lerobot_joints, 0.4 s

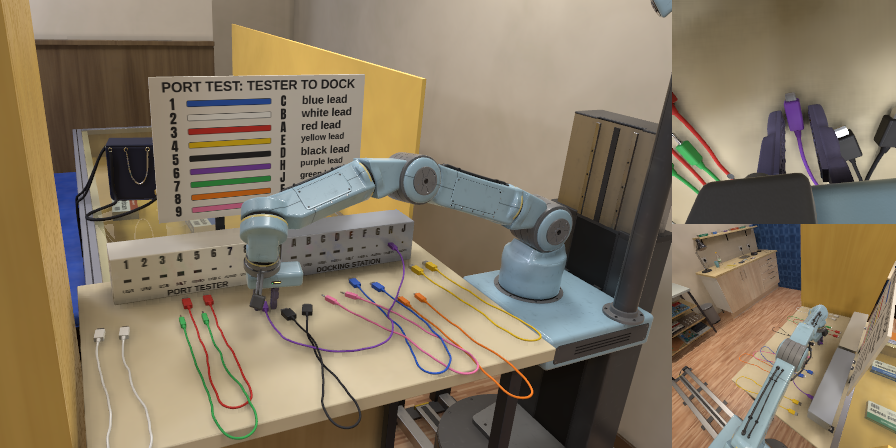R joints 0 64 11 42 -50 94 81, 758 1 14, -2 -21 -98, -99 16 -1, 21. Torso joints 428. Base. Camera 1057 973 599, -39 -84 -38, -91 41 5
{"j1.pos": 0.2, "j2.pos": 63.5, "j3.pos": 11.2, "j4.pos": 41.6, "j5.pos": -50.3, "j6.pos": 93.9, "j7.pos": 81.1, "grip.pos": 29, "t1.pos": 427.9, "forward.pos": 0.0, "left.pos": 0.0, "turn_left.pos": 0.0}

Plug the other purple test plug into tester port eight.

{"j1.pos": 0.2, "j2.pos": 63.7, "j3.pos": 11.2, "j4.pos": 41.6, "j5.pos": -50.3, "j6.pos": 93.8, "j7.pos": 81.2, "grip.pos": 0, "t1.pos": 427.8, "forward.pos": 0.0, "left.pos": -0.2, "turn_left.pos": 0.0}
